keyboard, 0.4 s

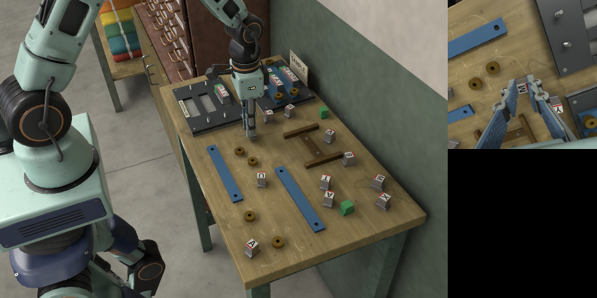R 1 718 857, -1 100 0, -20 -1 98, 20. Base. Camera 1622, -6 68 73, 100 9 0

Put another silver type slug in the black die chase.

> a3 r42 w9 q6 x5
